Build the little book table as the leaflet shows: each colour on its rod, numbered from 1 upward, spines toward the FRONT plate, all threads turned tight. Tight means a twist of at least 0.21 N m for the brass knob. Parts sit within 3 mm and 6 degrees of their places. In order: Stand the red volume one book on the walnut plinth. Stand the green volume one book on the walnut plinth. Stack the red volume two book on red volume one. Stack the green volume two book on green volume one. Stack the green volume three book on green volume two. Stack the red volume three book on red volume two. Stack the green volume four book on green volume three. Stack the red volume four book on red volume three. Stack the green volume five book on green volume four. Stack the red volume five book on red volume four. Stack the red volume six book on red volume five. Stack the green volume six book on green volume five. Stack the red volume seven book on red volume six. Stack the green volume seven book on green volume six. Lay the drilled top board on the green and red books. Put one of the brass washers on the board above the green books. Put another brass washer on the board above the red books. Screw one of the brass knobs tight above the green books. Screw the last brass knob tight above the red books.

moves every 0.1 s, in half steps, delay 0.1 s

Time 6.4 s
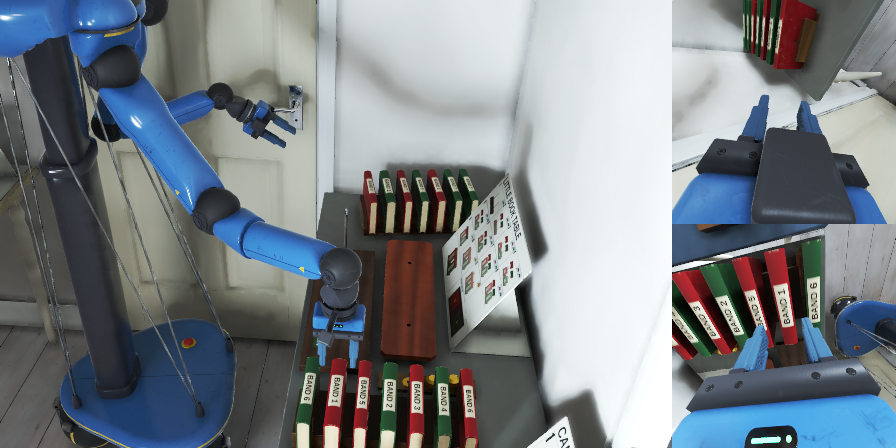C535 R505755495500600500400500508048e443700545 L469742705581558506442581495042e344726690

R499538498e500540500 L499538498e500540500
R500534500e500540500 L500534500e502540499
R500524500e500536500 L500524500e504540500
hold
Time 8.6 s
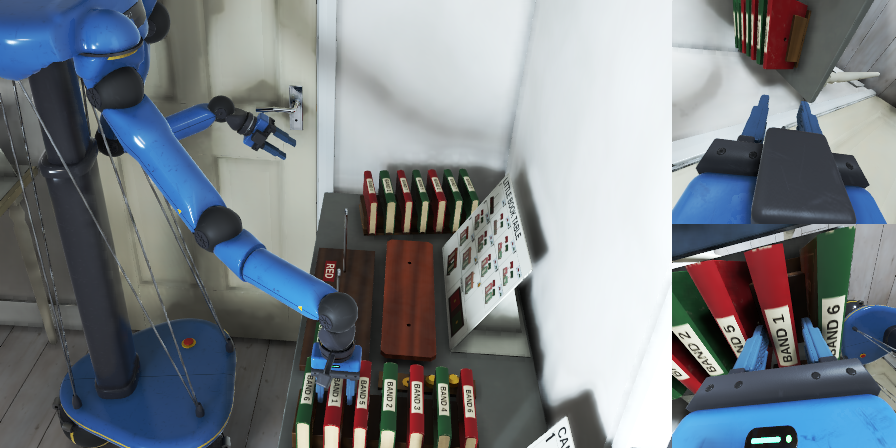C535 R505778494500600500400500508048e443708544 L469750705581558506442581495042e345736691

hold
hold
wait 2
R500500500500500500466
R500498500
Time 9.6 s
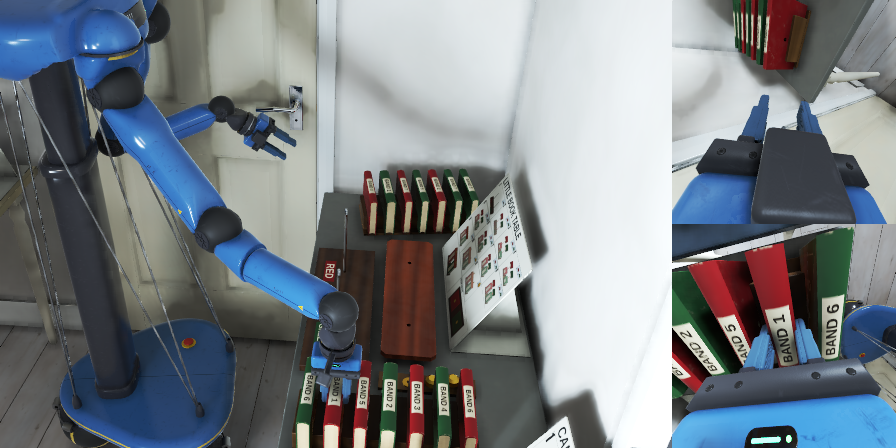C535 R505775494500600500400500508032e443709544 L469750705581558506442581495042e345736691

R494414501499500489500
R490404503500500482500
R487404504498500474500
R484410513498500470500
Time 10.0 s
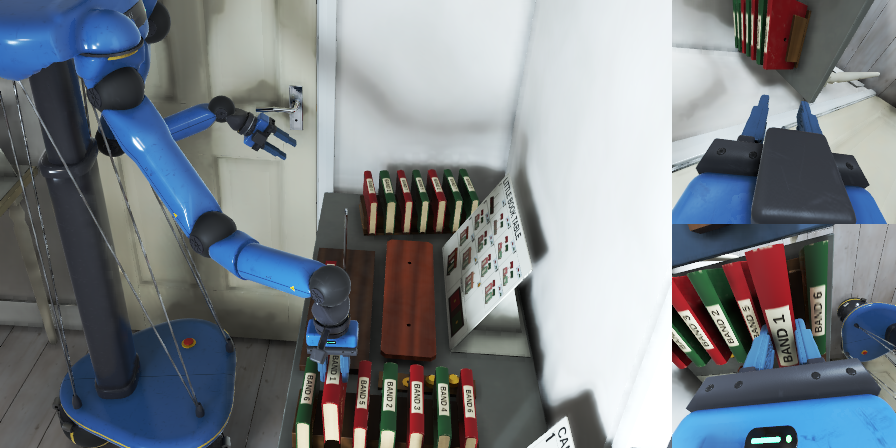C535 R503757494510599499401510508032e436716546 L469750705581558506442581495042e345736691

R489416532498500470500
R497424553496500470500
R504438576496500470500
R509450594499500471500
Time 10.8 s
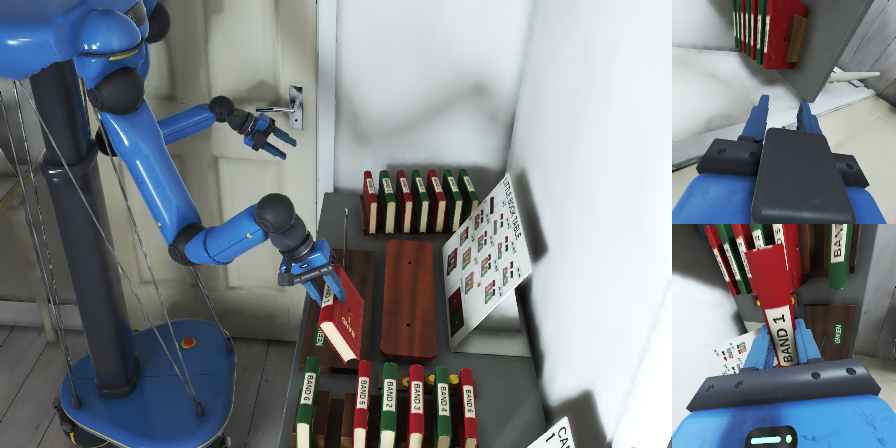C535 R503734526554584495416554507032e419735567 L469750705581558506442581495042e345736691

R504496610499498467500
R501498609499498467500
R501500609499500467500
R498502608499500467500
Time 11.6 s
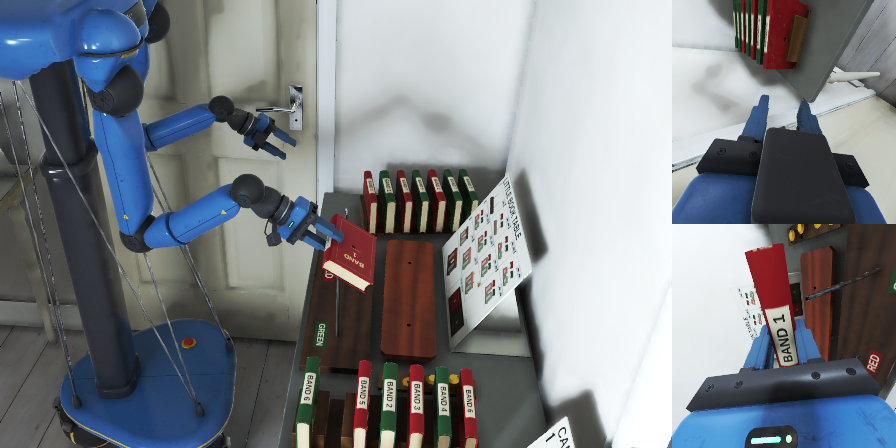C535 R504734574587549493451587504032e381742589 L469750705581558506442581495042e345736691

R493510606499498467500
R493510606497498468500
R494510604496498470500
R493510597497498472500
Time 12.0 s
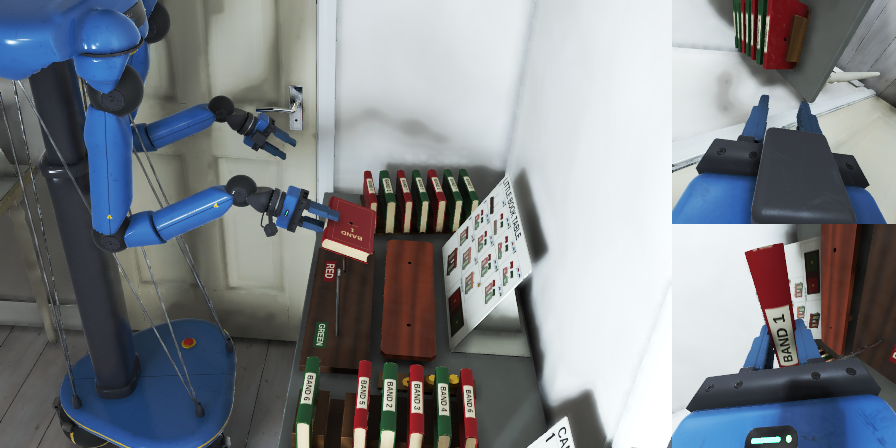C535 R503737597596527492474596502032e371741583 L469750705581558506442581495042e345736691

R492510596499498471500
R491508594499498471500
R492506578499498476500
R494502555498498483500
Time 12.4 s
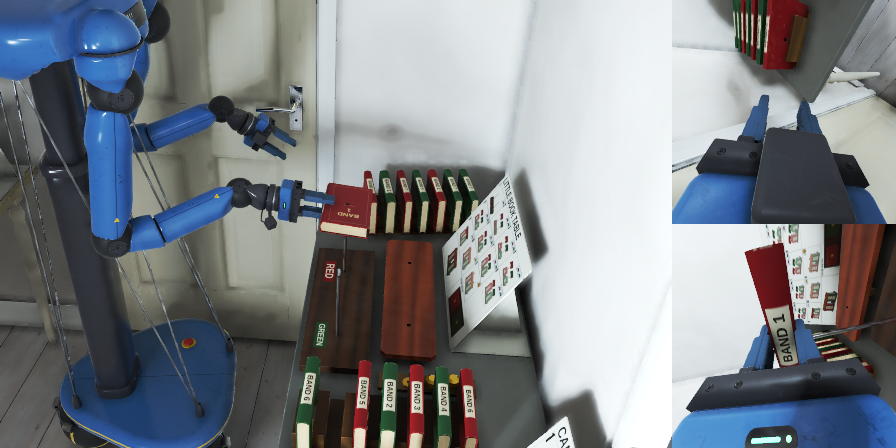C535 R501740618600506492494600501032e376742580 L469750705581558506442581495042e345736691

R496500529499498489500
R498498510
hold
hold
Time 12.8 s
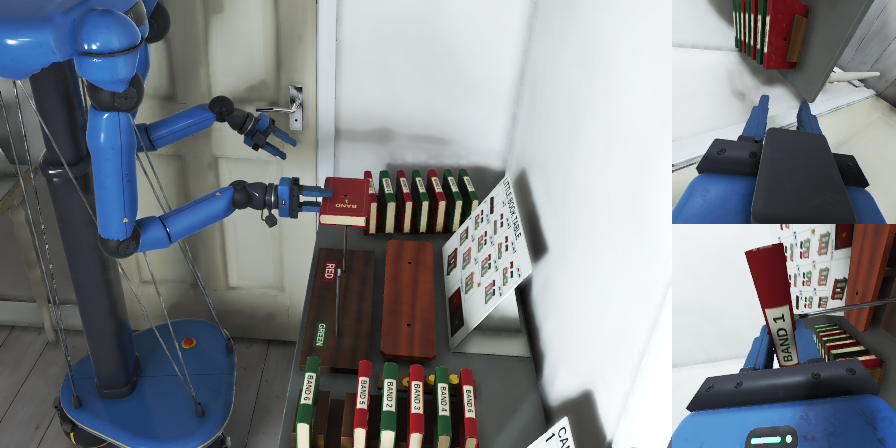C535 R501740624600501494499600500032e377742581 L469750705581558506442581495042e345736691

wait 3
R500496500
hold
R500496500
hold
hold
R503500501
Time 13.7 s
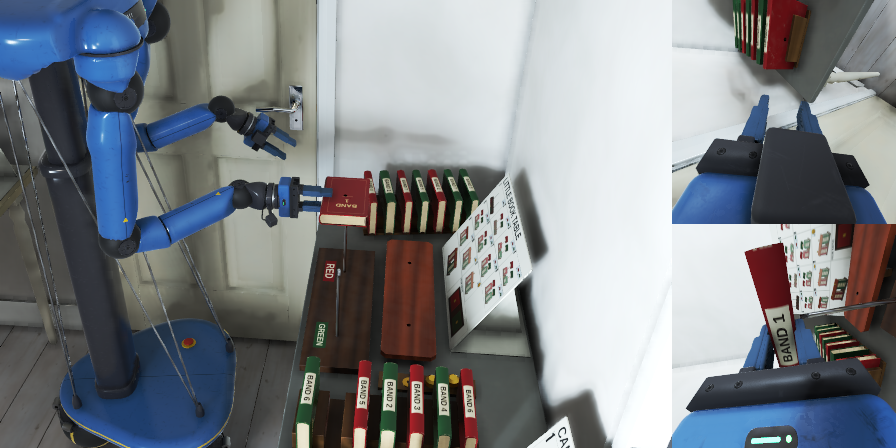C535 R501740624600501493499600500032e377742581 L469750705581558506442581495042e345736691

R504504503498502496500
R503506501
R500508500
R500508500
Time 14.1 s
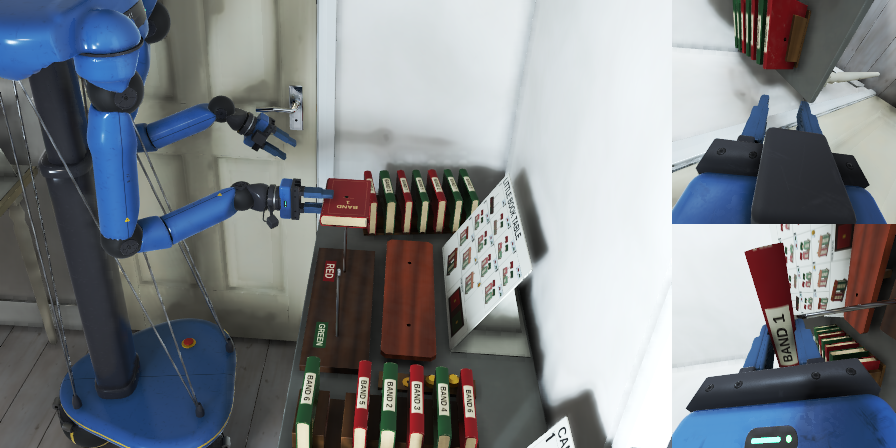C535 R502742624600500493500600500032e378742581 L469750705581558506442581495042e345736691

R498510501501500497500
R497514499
R499514498
R500508500
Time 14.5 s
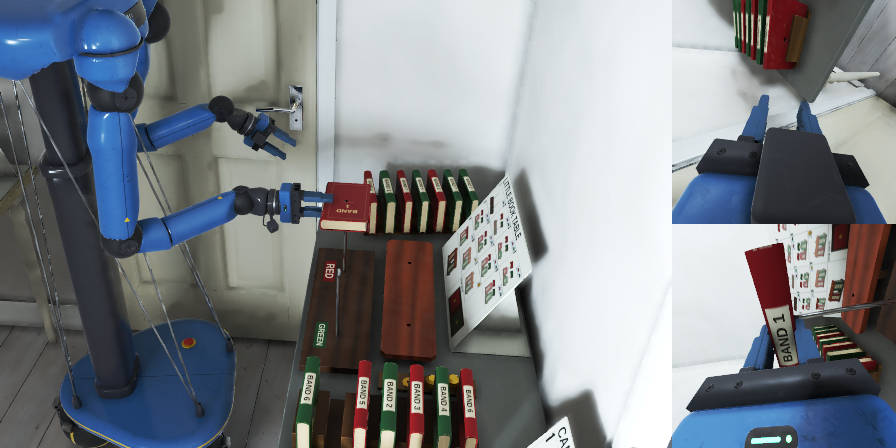C535 R502746624600500493500600500032e378742581 L469750705581558506442581495042e345736691

hold
hold
hold
R500514500
R500534500
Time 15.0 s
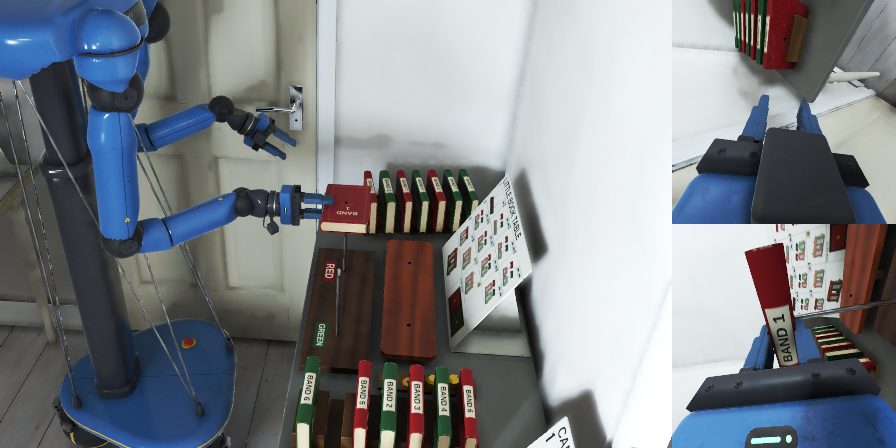C535 R502747624600500493500600500032e378742582 L469750705581558506442581495042e345736691

R500554500
R500570500
R499580498
R499580498
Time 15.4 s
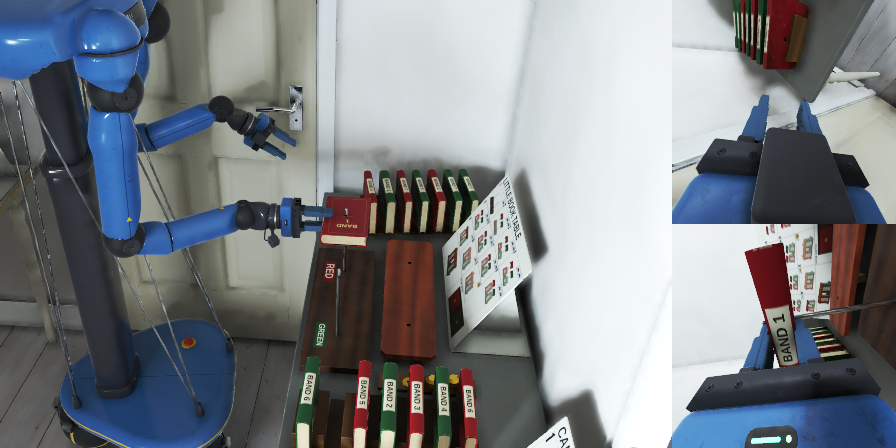C535 R502763624600499493501600500032e381742583 L469750705581558506442581495042e345736691

R500578500
R498578501
R500574500
R500564500
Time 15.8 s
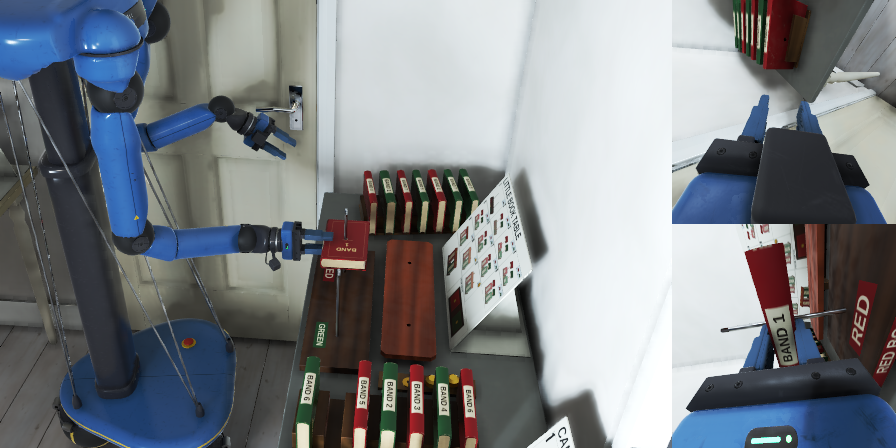C535 R502779624600499493501600500032e386743587 L469750705581558506442581495042e345736691

R500544500
R500524500500500500510
R498508501500500500505
hold
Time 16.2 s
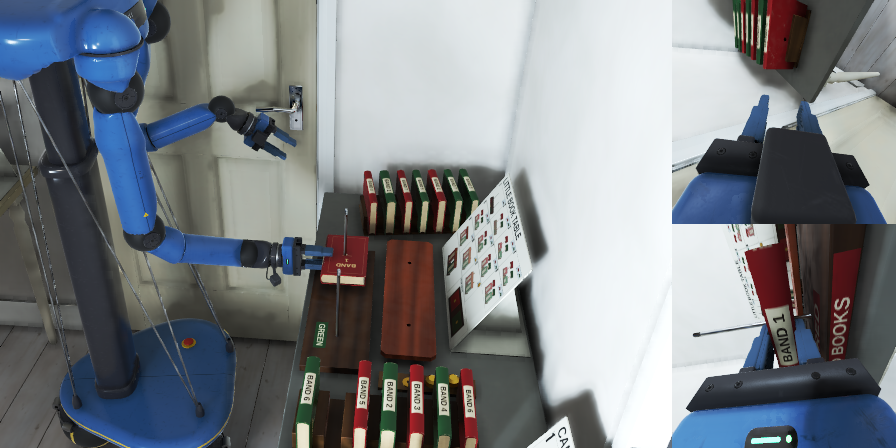C535 R502788624600500493500600500032e390743590 L469750705581558506442581495042e345736691

R499498498
hold
hold
R500494500
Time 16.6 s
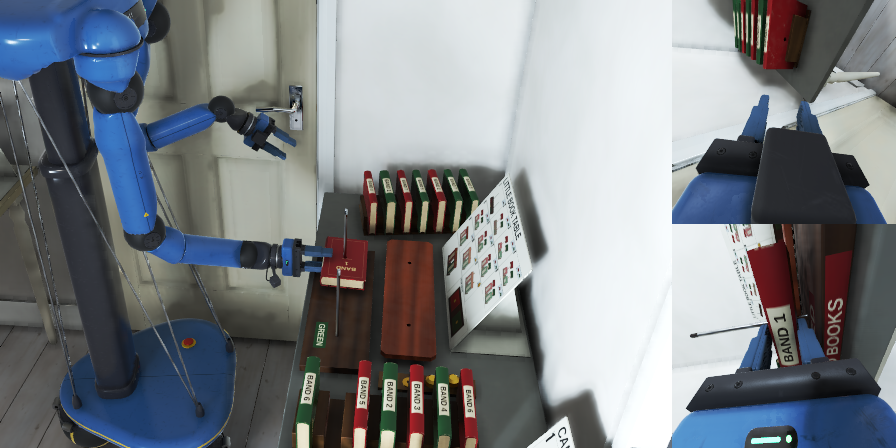C535 R502788624600500493500600500038e389743590 L469750705581558506442581495042e345736691

R498496501
R496498500
R485500501
R472502503
R465502502
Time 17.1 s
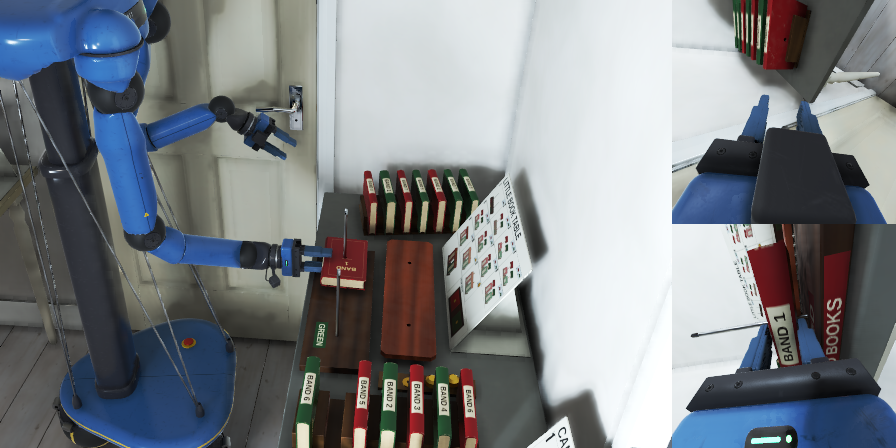C535 R499788624600499492501600500037e388743589 L469750705581558506442581495042e345736691

R467502501
R471498501
R476492501500500500505
R474484497499498507500
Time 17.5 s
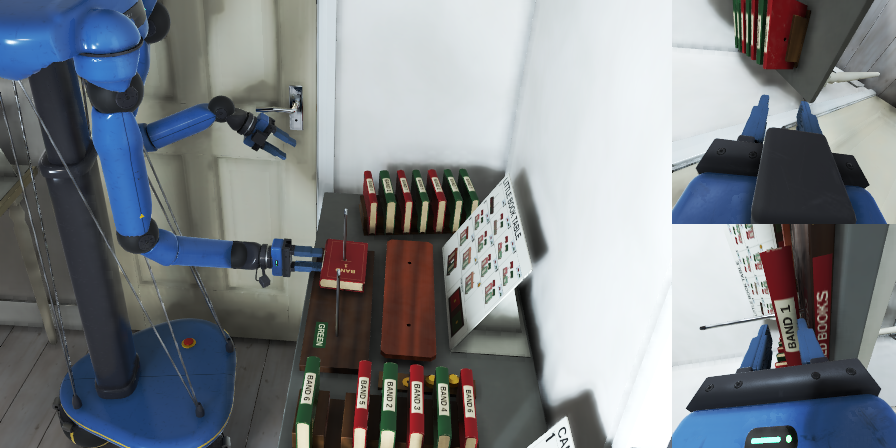C535 R493788625600499492501600500037e385743586 L469750705581558506442581495042e345736691

R471476492500498513500
R476466483500496522500
R483456475498494528500
R486446467499492530500
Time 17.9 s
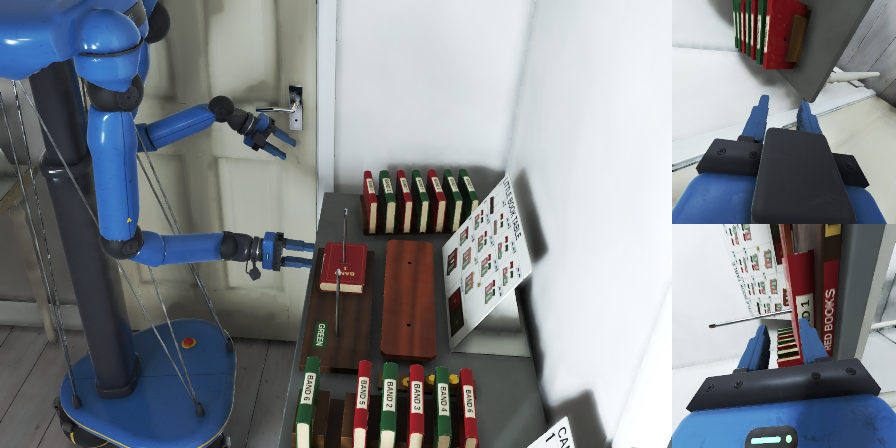C535 R488781621599516495484599499042e373741576 L469750705581558506442581495042e345736691

R488438462501492529500
R486434458501494524500
R484432454500496522500
R484436450498496523500
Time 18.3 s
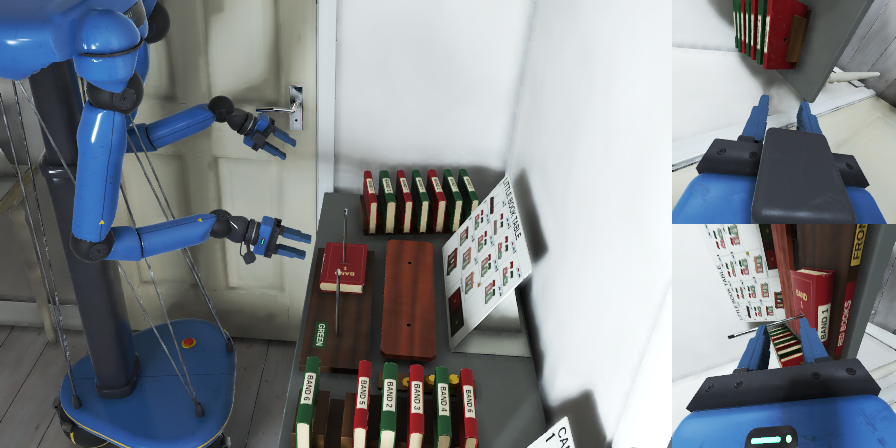C535 R485768613594533500467594499042e360737573 L469750705581558506442581495042e345736691

R483438444498494523500
R481442440500494522500
R479450436500494522500
R479460441499494521500
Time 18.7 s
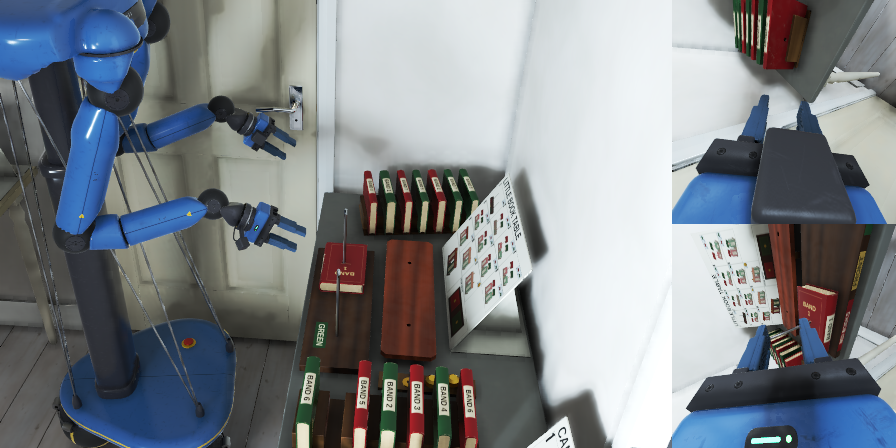C535 R480755600587549503451587497042e352735582 L469750705581558506442581495042e345736691

R484472459500496513500
R492486475500498509500
hold
hold
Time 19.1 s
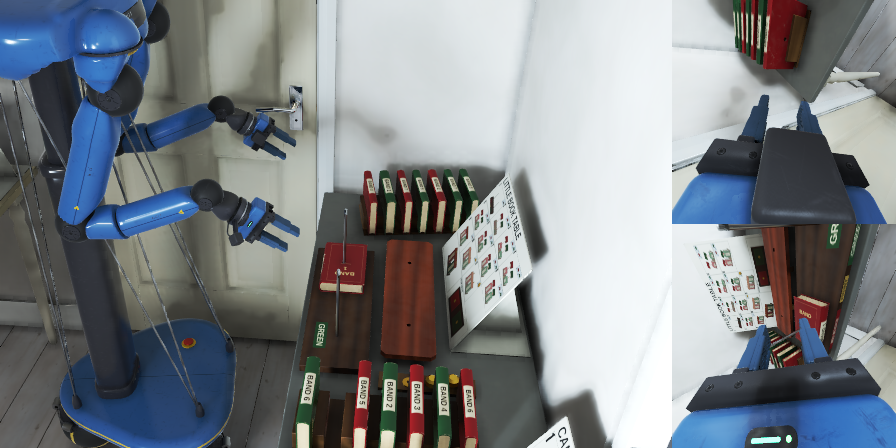C535 R477749592582558506443582496042e352736588 L469750705581558506442581495042e345736691

R500500500
hold
B500500499
B501497491
B501493479
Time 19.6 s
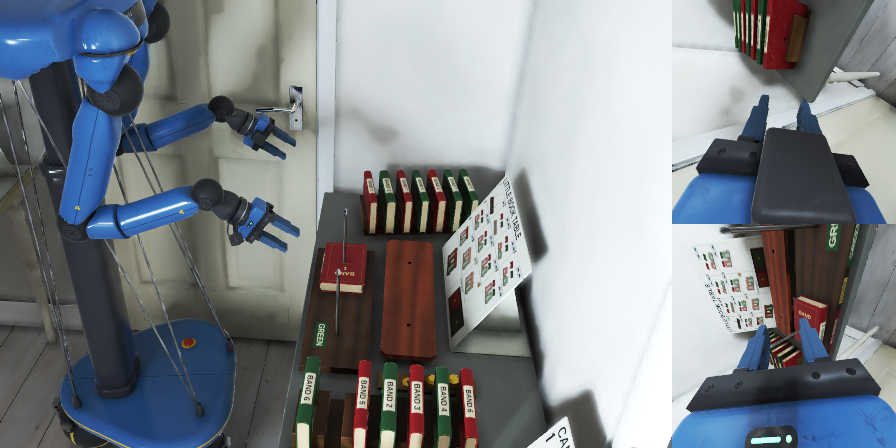C535 R477749591582558505443582496042e352736588 L469750705581558506442581496042e345736690

B500490468
R500502496 B500486457
B500483447
B500480439
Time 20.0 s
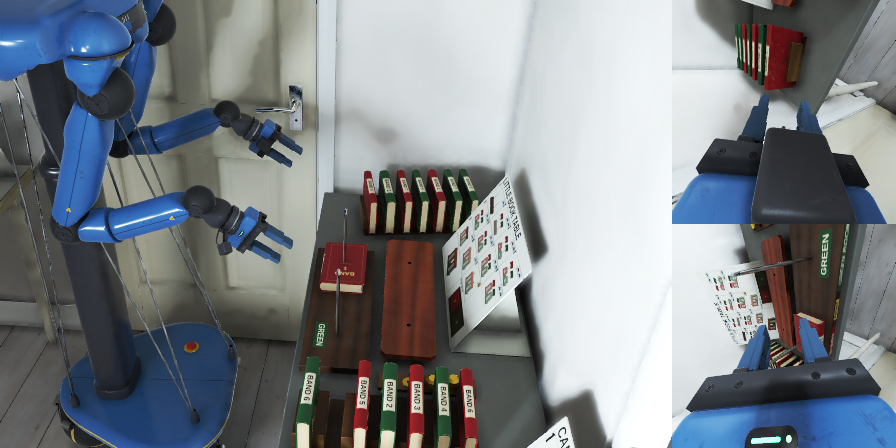C535 R471749573582558496442582502042e345736584 L476750687581558496442581502042e352736686

B499479433
B499477427
B500477425
B500476425
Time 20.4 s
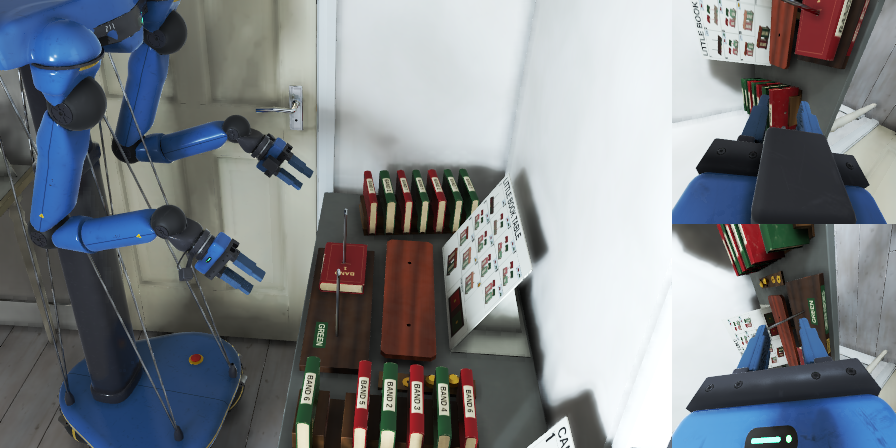C535 R455750542579558479444582515042e333736579 L484750652579558479444581514042e363736678

B499477427
B499478431
B500480436
B500482443
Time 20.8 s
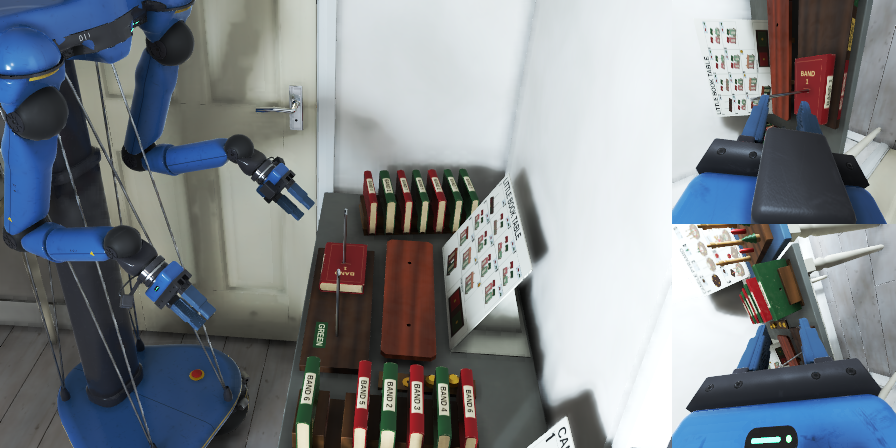C535 R431750514572558462449582527042e321736577 L484750615572558463448581527042e371736667

B500485452
B500488463
B501492474
B501496487
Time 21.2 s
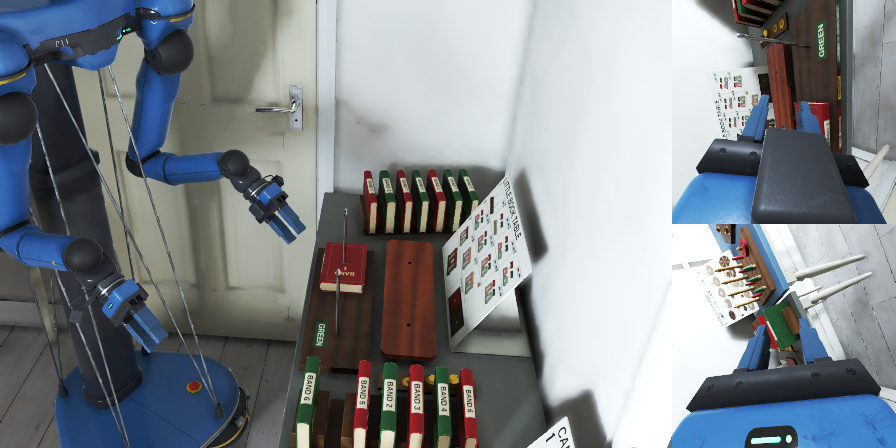C535 R413750500567558453453582533042e314736577 L479750593567558453452581533042e374736661

hold
hold
hold
hold
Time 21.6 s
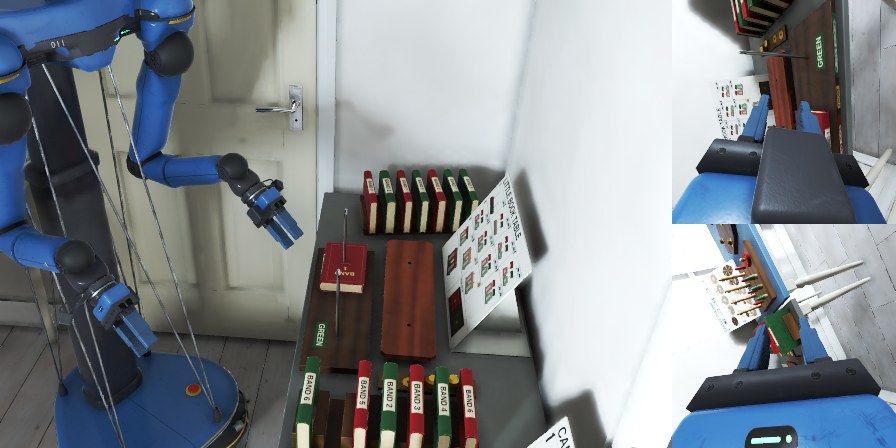C535 R412749499566558452453582534042e314736577 L479750591566558452453581534042e375736660

hold
L513500500503498501503
L535500503504494504500
L564500508507490510500
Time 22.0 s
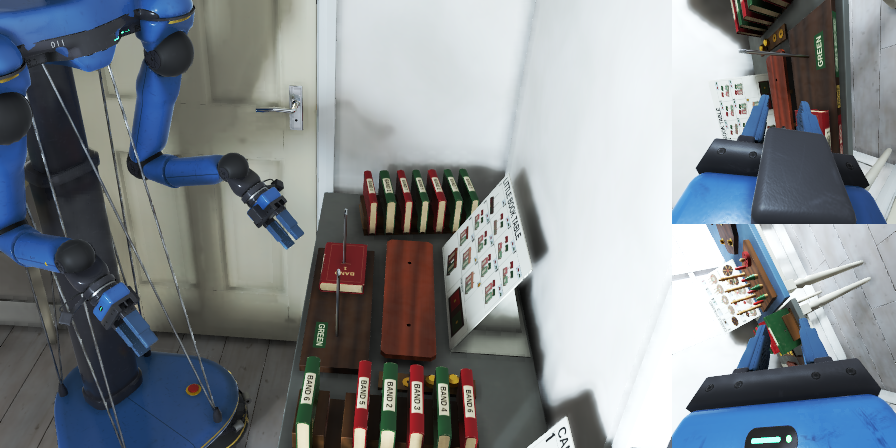C535 R412749499566558452453582534042e314736577 L481750591566559454452581534042e378737657

L587500513511488513500
L597502519513486513500
L599502524514484515500
L598502531513482518500
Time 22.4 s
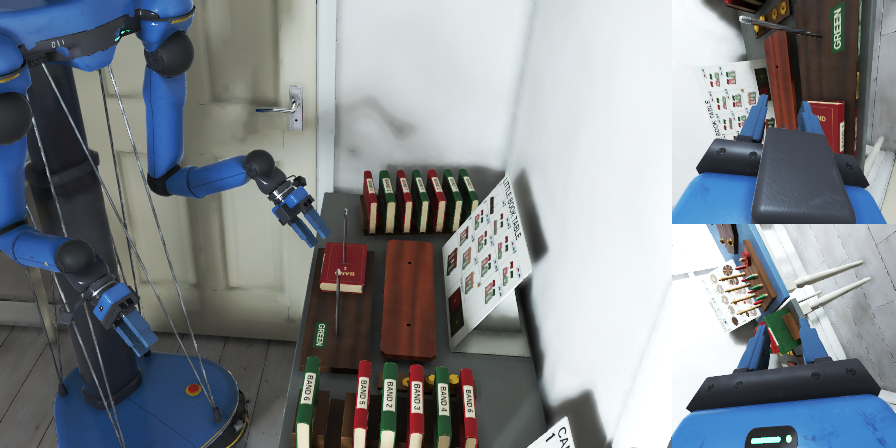C535 R412750499566558452453582534042e314736577 L500750594564569465441573535045e399743644

L596502539512482519500
L589504549511482517500
L587506557511484517500
L581506564510484520500
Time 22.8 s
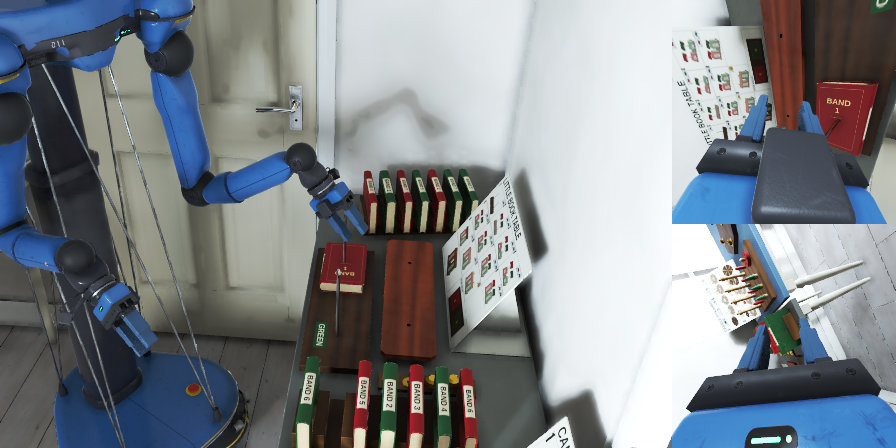C535 R412750499566558452453582534042e314736577 L521751604557580480427560533045e423741636

L576506572510482520500
L566508579508482521500
L558508585506484521500
L552508590505484520500
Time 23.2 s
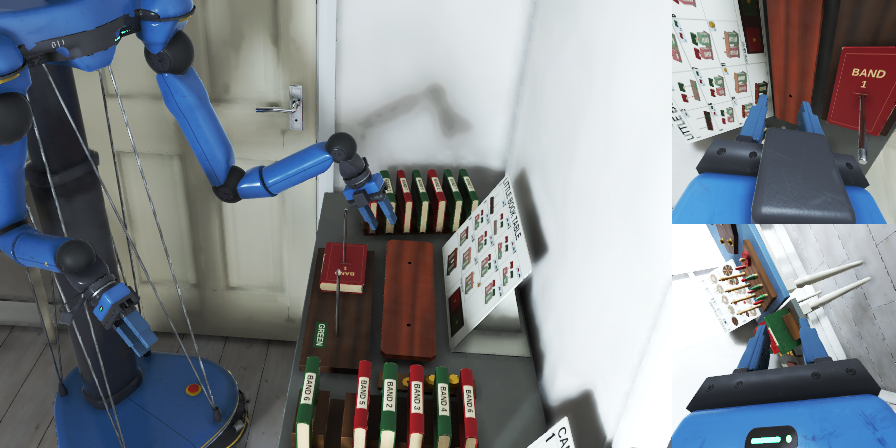C535 R412750499566558452453582534042e314736577 L538753620545589491415546526045e442735637

L543508595505484520500
L533510598505484520500
L526510601503484519500
L515512602500484518500
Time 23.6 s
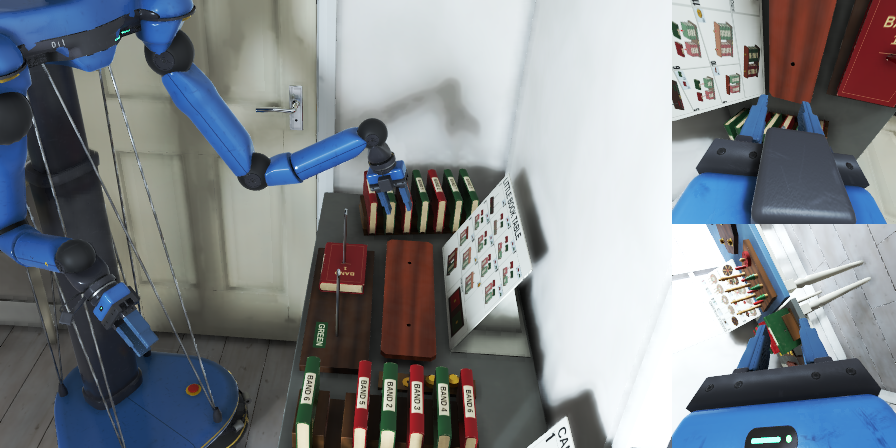C535 R412750499566558452453582534042e314736577 L547756642531595499406531516045e455727643

L507512604500486518500
L500512603500486518500
L494512604500486518500
L485512604500486518500
